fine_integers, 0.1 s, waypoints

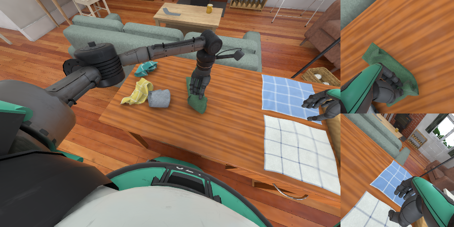R 445 -414 896, 1 0 -100, 100 0 1, 40, tips 15 19 124, 21 74 125, 4 74 125, -12 75 121, -28 77 109. L 462 -22 844, -65 -4 -76, -76 -4 65, 1, tips 15 -38 125, 22 -54 126, 3 -53 126, -13 -47 122, -28 -48 110. Base. Head 15 55. Camera 121 18 1277, 45 15 -88, 26 -97 -3
44464,-41418,89557,22210,22135,70,3990,1531,1919,12373,2084,7391,12515,421,7427,12473,-1228,7482,12131,-2802,7663,10948,46226,-2237,84445,18472,-17518,-6431,53,1504,-3824,12508,2157,-5447,12620,312,-5308,12599,-1275,-4725,12202,-2762,-4845,10961,0,0,0,2607,9613

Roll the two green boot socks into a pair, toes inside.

44446,-41395,89578,22212,22141,76,3948,1538,1921,12374,2079,7374,12511,423,7431,12470,-1226,7490,12130,-2786,7647,10930,47883,-2098,83669,18789,-16264,-6573,0,1739,-5942,11682,1971,-4265,12156,403,-4614,12259,-1258,-4741,12165,-2755,-4842,10962,-2,0,2,2561,9615
